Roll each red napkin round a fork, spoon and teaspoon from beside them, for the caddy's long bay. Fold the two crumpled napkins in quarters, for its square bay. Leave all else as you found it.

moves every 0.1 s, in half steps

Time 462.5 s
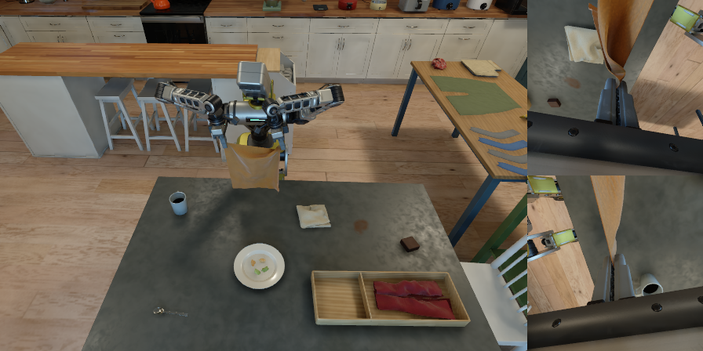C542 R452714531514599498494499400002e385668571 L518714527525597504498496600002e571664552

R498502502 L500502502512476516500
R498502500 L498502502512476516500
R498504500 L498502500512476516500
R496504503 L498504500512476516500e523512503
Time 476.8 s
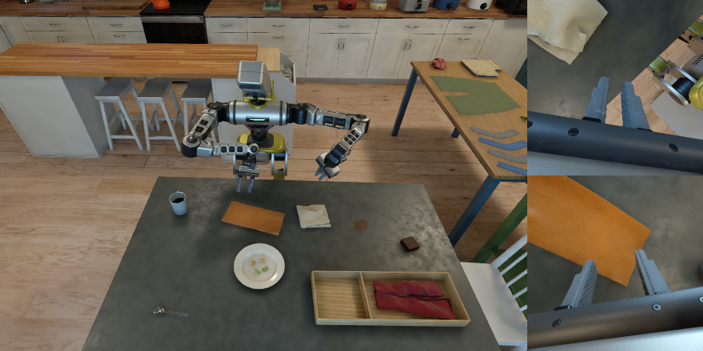C542 R471775517480580444413459472050e412715533 L562754524474593525448464577018e612711570

R522496473497526480500 L543458516491506493500
R520496473495524480500 L538464515491506493500
R519498475495524480500 L532470512489506491500
R519500477495526480500 L526476511491506491500
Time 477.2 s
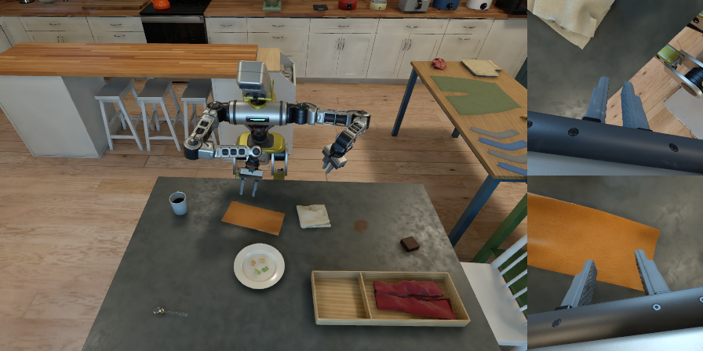C542 R475774511482582445404473491050e414718533 L570746527480596519450474582018e615710577

R519500475496526482500 L521480509493504495500
R518502473497526482500 L521480509495504497500
R520502473497526482500 L519482507497504496500
R519504475496526482500 L515484506498504498500
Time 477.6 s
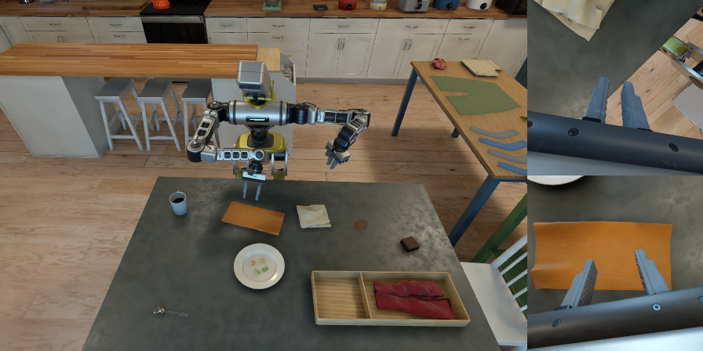C542 R479774506482583447402486512050e417721533 L574742528483597516452478585018e616710580

R517508477496526482500 L513488506498504498500
R515508480497526482500 L509490505498504498500
R510508484498522484500 L504494501498502498500
R507506489497514490500 L502498502498502498500
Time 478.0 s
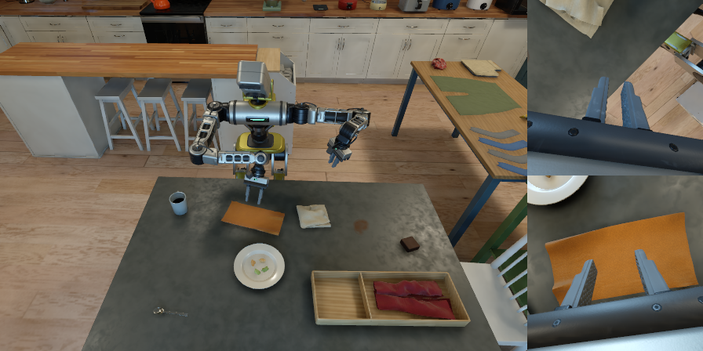C542 R482776502482584448405498530050e419725533 L576740529485598514453480586018e616710581

R503504495499508496500
R502502500500502498500
R500500500
hold
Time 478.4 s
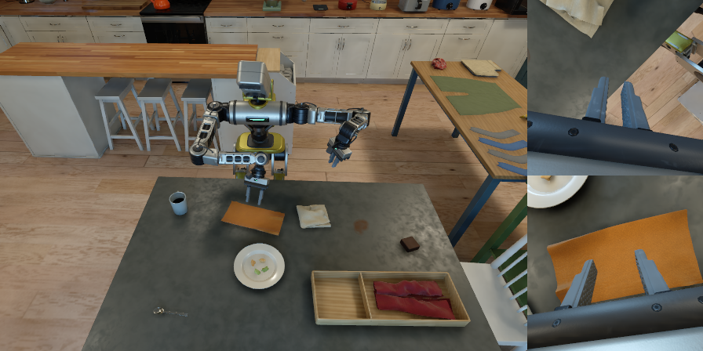C542 R482777501483584448405500532050e420726533 L576740529485598514454481587018e616710582

R500502500500500500495
R500510500500498500500
R500524498
R499538496500496500500
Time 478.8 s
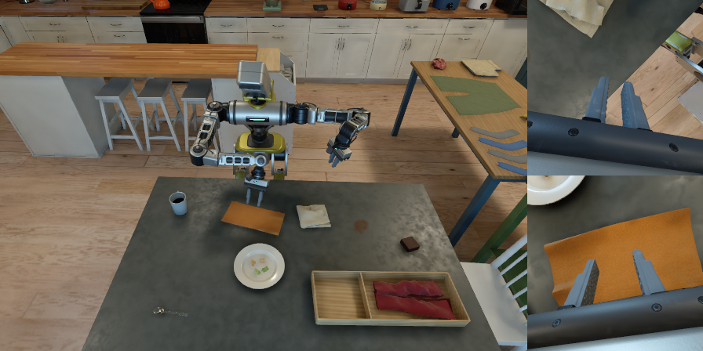C542 R482780501483584448405500530045e420727533 L576740529485598514454481587018e616710582

R499548496
R499552496500498500500e500516502
R499552496500498500500e501520504
R499552496e501524506
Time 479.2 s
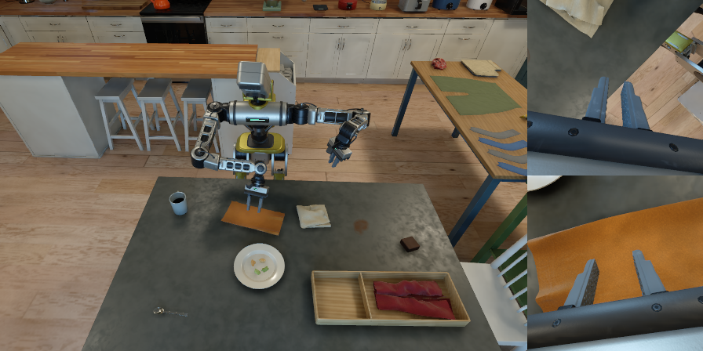C542 R482792500484584448404500529045e420732534 L576740529485598514454481587018e616710582

R500550498
R500540500
R500528500
R500516500
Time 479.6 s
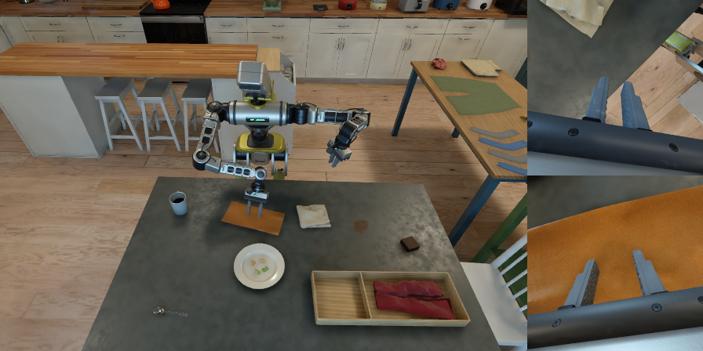C542 R482800500484584448404499528045e421736535 L576740529485598514454481587018e616710582

hold
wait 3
R500502500
hold
R500504500
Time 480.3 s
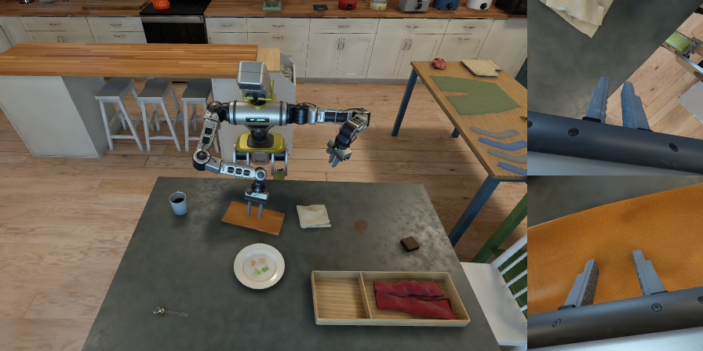C542 R482800500484584448404500528045e421737535 L576740529485598514454481587018e616710582

hold
R500502500
hold
hold
R500500500500500500497
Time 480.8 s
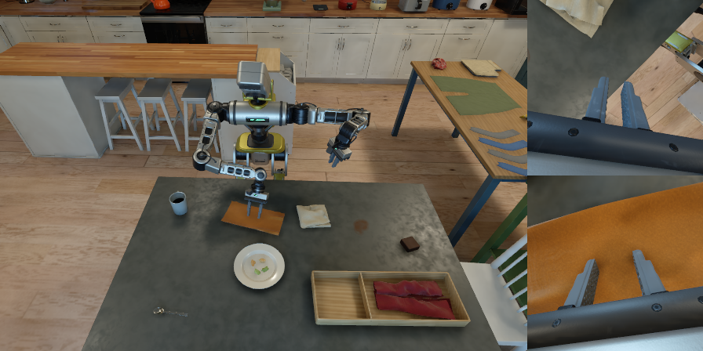C542 R482801500484584448404500528045e421737535 L576740529485598514454481587018e616710582

R500500500500500500496
R500500500500500500497
hold
R500500500500500500497
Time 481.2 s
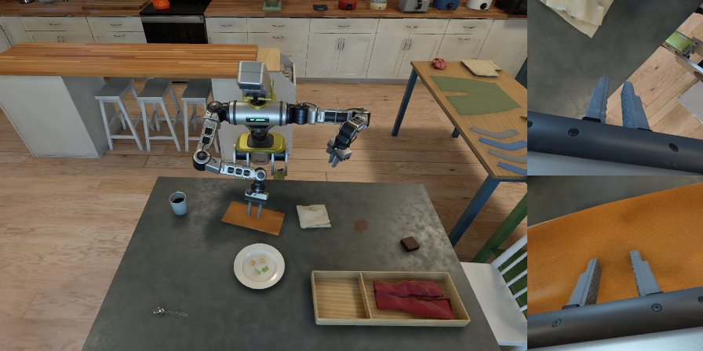C542 R482801500484584448404500528035e421737535 L576740529485598514454481587018e616710582

hold
R500500500500500500497
hold
R500500500500500500497
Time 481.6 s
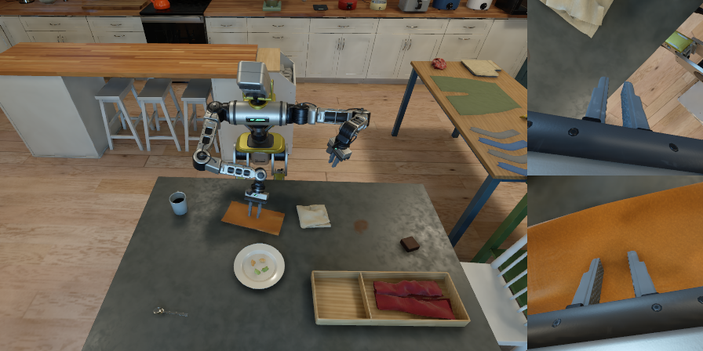C542 R482801500484584448404500528033e421737535 L576740529485598514454481587018e616710582

hold
R500500500500500500497
hold
R500500500500500500497
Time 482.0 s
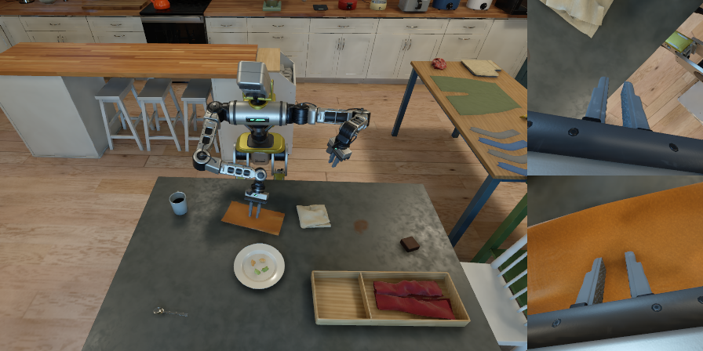C542 R482801500484584448404500528027e421737535 L576740529485598514454481587018e616710582

hold
R500500500500500500497
hold
R500500500500500500497
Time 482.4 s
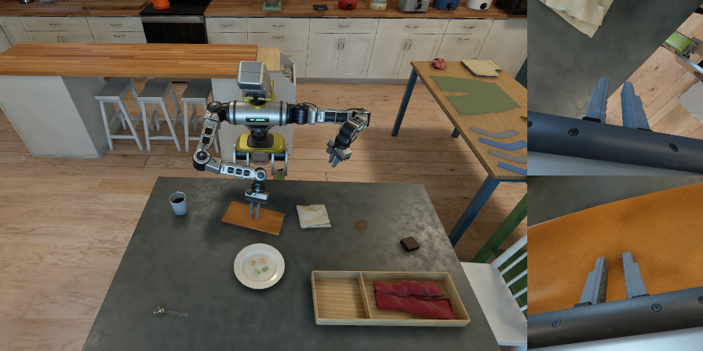C542 R482801500484584448404500528020e421737535 L576740529485598514454481587018e616710582

hold
R500500500500500500497
hold
R500500500500500500497
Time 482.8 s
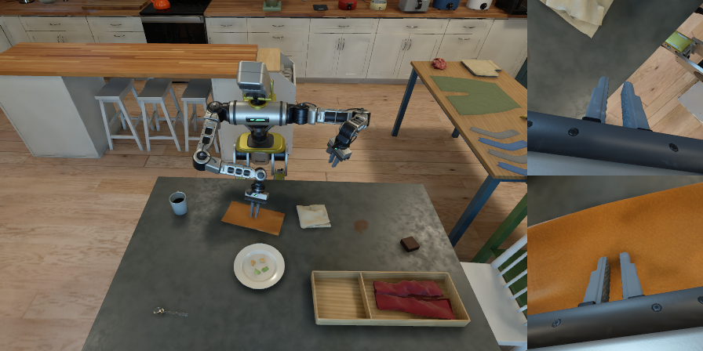C542 R482801500484584448404500528014e421737535 L576740529485598514454481587018e616710582

hold
R500500500500500500497
hold
R500500500500500500497
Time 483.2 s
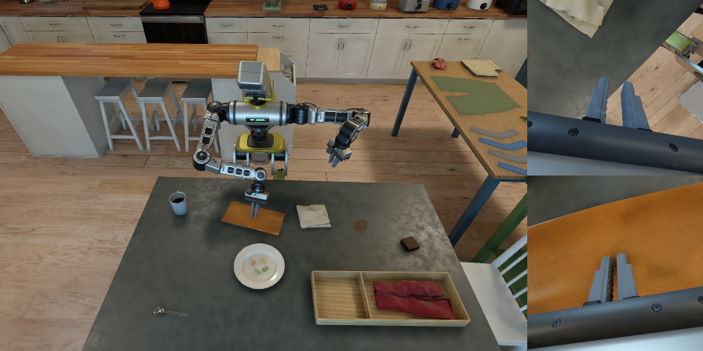C542 R482801500484584448404500528000e421737535 L576740529485598514454481587018e616710582

hold
R500502500
R500504500
hold
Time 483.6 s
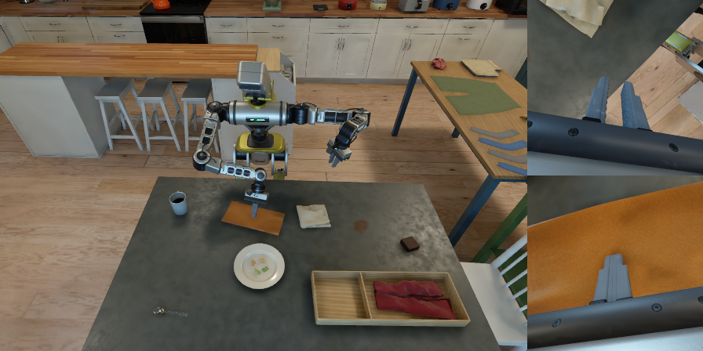C542 R482801500484584448404500528000e421737535 L576740529485598514454481587018e616710582

R500502500
R500504500
R500506500
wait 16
R500496500
R500492500
R500492498
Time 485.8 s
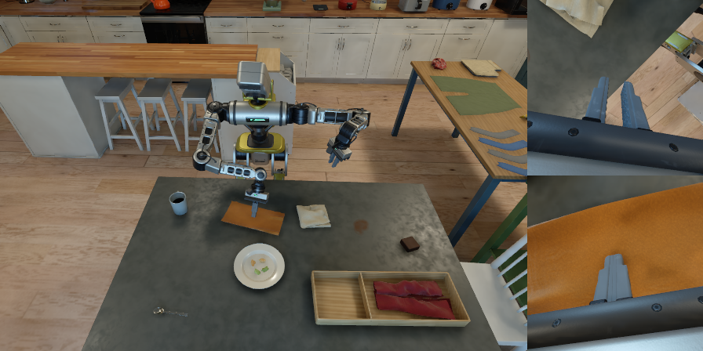C542 R482800500484584448404499528000e421737535 L576740529485598514454481587018e616710582

hold
hold
hold
R500496500506500497540
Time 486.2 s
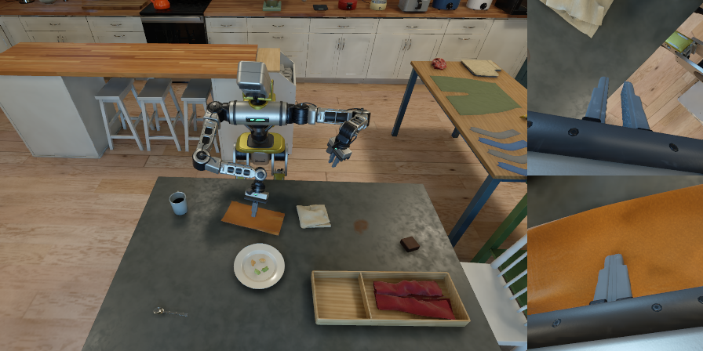C542 R482800500484584448404500528001e421737535 L576740529485598514454481587018e616710582

R500494500512500496540
R500492500517500494540
R500494500521500493518
R500496498523500493500
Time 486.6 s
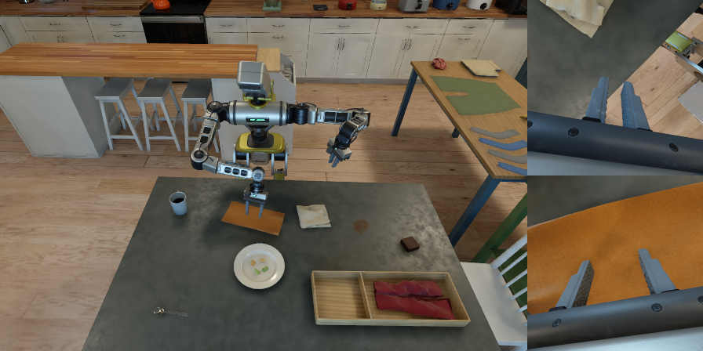C542 R482798500488591461404500529058e419735535 L576740529485598514454481587018e616710582

R500498498525500492500
R500498500525500492500
R500500500525500492500
R500502500525500492500
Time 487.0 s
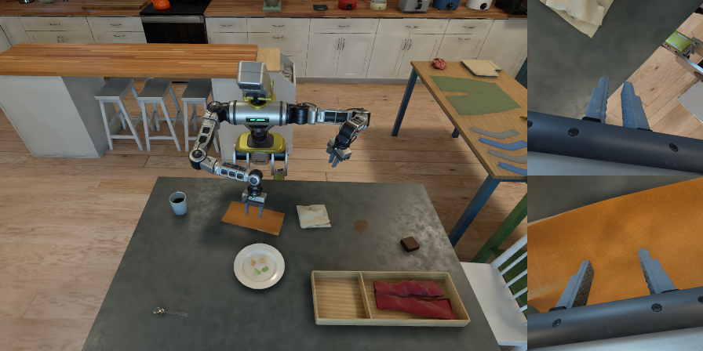C542 R482798499494598479404500529058e418735535 L576740529485598514454481587018e616710582

R500504500525500492500
R500506500523500493500
R502508498523500493500
R500514498518500496500
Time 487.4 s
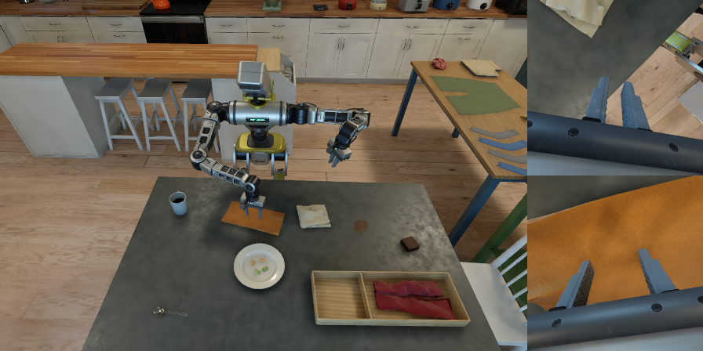C542 R482799499499600495404501529058e419736535 L576740529485598514454481587018e616710582

R500518500510500499500
R500514502504500499500
R500504500
hold
hold
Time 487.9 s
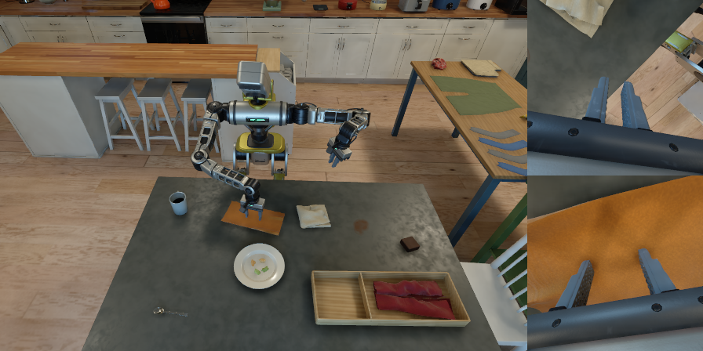C542 R482802499500600500404500529058e420738535 L576740529485598514454481587018e616710582

hold
R500502500
R500506500
R500508500
R500508500
R500508500
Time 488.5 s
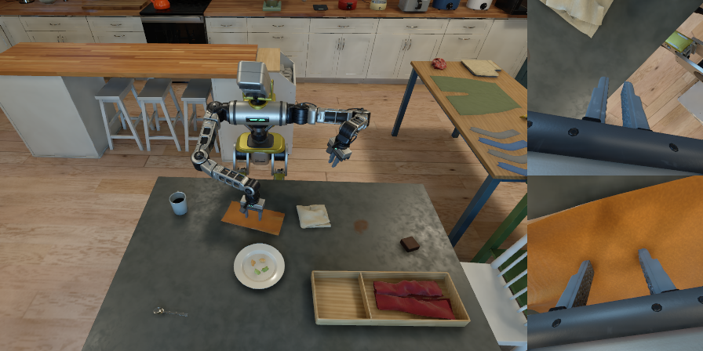C542 R482802499500600500404500529058e420738535 L576740529485598514454481587018e616710582

hold
hold
R500508500500500500497
R500508500500500500508
R500508500500500500497
